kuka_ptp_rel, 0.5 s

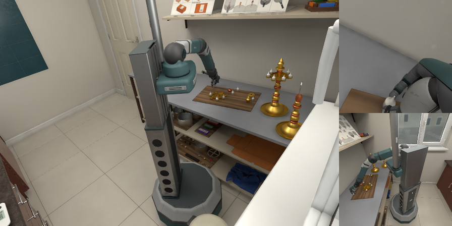R joints -71 94 52 -6 28, 257 676 30, -23 20 -95, 66 75 0, 7, tips 15 30 124, 16 60 125, 6 43 74. Torso joints 810. Base. Camera 244 -1036 865, -21 82 -53, 98 15 -15

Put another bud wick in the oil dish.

PTP_REL {A1 0.22, A2 -5.01, A3 6.65, A4 -1.65, A5 -0.16}
GRIP(0.0)
SET_thumb({thumb_x 1.0, thumb_y 0.8, thumb_z 0.0})
SET_index({index_x 0.9, index_y -0.5, index_z 0.0})
SET_middle({middle_x 0.1, middle_y 0.2, middle_z -3.6})
